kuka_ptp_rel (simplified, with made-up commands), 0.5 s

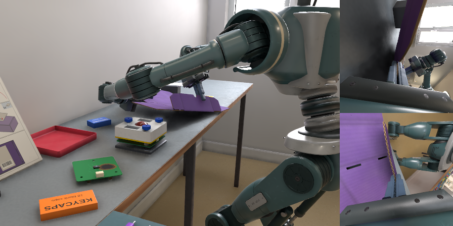R joints 85 5 -97 65 -59 94 -45, 408 27 77, -57 10 -82, -81 -25 53, 2. L joints 56 48 -70 62 -26 70 -24, 538 202 77, 8 -97 -23, -20 -24 95, 2. Torso joints 314. Base. Camera -477 963 372, 73 -63 -27, -65 -76 2

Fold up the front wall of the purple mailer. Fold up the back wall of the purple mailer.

R: PTP_REL {A1 -3.12, A2 -7.02, A3 -0.77, A4 -14.86, A5 2.86, A6 8.53, A7 -4.32}
R: GRIP(20.4)
L: PTP_REL {A1 -3.84, A2 1.75, A3 5.04, A4 4.49, A5 -1.93, A6 -1.60, A7 -18.66}
L: GRIP(0.0)
